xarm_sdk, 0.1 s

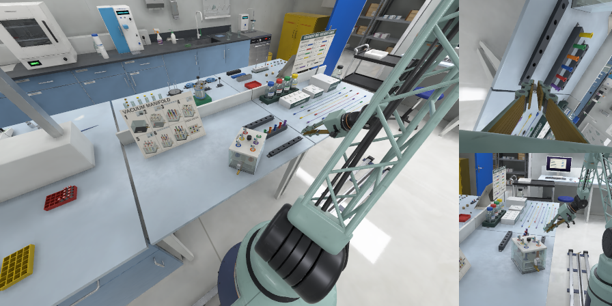R 421 -652 91, 68 0 -74, 69 33 64, 10. Base. Head -33 48. Camera 47 168 727, 57 -36 -74, -54 -84 0
arm.set_servo_cartesian([420.8, -651.9, 91.4, 139.1, 13.0, 104.7])
arm.set_gripper_position(48)
base.move(0.0, 0.0, 0.0)
head.move(-32.5, 47.8)

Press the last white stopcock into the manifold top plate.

arm.set_servo_cartesian([422.9, -651.9, 90.7, 145.1, 18.6, 116.4])
arm.set_gripper_position(0)
